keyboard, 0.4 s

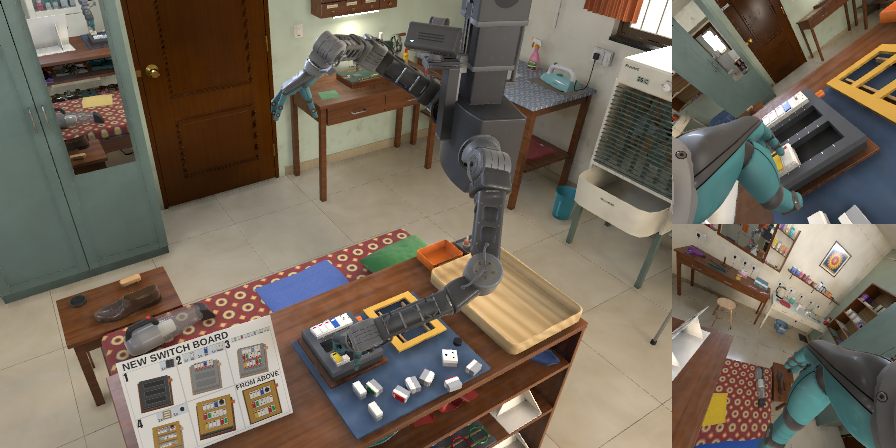R -119 692 1540, 0 100 0, -99 0 -12, 96, tips 15 -12 123, 21 106 124, 4 106 125, -13 107 122. L 44 1280 1107, 0 100 -3, 53 -3 -85, 39, tips 15 -10 124, 15 -84 126, 6 -44 74, -10 -41 66. Base. Camera 1380, 0 58 82, 100 0 0

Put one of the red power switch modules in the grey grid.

L> a1 w1 x1
